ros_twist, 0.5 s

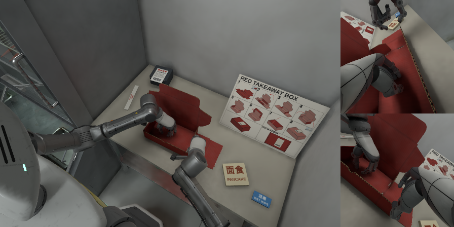R 545 -144 889, 14 12 -98, 96 21 16, 28, tips 15 20 122, 17 81 123, 7 47 80, -11 44 71. L 586 43 820, -4 13 -99, -30 95 14, 21, tips 16 -32 134, 24 -68 135, 7 -70 135, -12 -70 132. Base. Camera 119 -300 1827, 48 32 -82, 53 -85 -2

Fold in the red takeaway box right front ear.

right_twist: {linear: {x: -0.132, y: -0.036, z: -0.080}, angular: {x: 0.06, y: -0.28, z: -0.04}}
right_gripper: {position: 0.028}
right_thumb: {thumb_x: 0.000, thumb_y: 0.000, thumb_z: 0.000}
right_index: {index_x: 0.000, index_y: 0.000, index_z: 0.000}
right_middle: {middle_x: 0.000, middle_y: 0.000, middle_z: 0.000}
right_ring: {ring_x: 0.000, ring_y: 0.000, ring_z: 0.000}
left_twist: {linear: {x: 0.000, y: -0.001, z: 0.000}, angular: {x: 0.00, y: 0.00, z: 0.00}}
left_gripper: {position: 0.033}
left_thumb: {thumb_x: 0.000, thumb_y: 0.000, thumb_z: 0.000}
left_index: {index_x: 0.001, index_y: -0.004, index_z: 0.000}
left_middle: {middle_x: 0.000, middle_y: 0.000, middle_z: 0.000}
left_ring: {ring_x: 0.000, ring_y: 0.000, ring_z: 0.000}
cmd_vel: {linear: {x: 0.000, y: 0.000}, angular: {z: 0.000}}
